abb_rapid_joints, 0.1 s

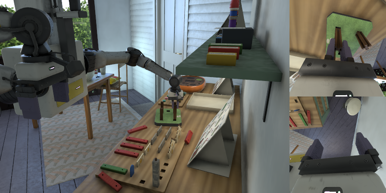R joints 16 119 3 125 125 -90 31, 312 -413 501, 0 0 -100, 0 -100 0, 94. L joints 80 72 -106 82 91 -64 -70, 474 561 125, 0 0 -100, -99 -17 0, 19. Torso joints 554. Base. Camera 664 -821 690, -26 91 -34, 96 27 -2
T_ROB_R: MoveAbsJ [15.7,119.5,3.1,124.6,124.7,-89.5,31.1], vmax, fine, tool0;
T_ROB_R: g_MoveTo 94.0;
T_ROB_L: MoveAbsJ [80.0,72.1,-105.9,81.7,90.9,-64.5,-70.3], vmax, fine, tool0;
T_ROB_L: g_MoveTo 19.2;
Set_torso [553.7];
Set_base [0.0,0.0,0.0];

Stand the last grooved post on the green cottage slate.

T_ROB_L: MoveAbsJ [79.8,72.1,-105.8,81.6,90.9,-64.4,-70.4], vmax, fine, tool0;
T_ROB_L: g_MoveTo 0.2;
Set_base [-0.1,-0.1,0.0];
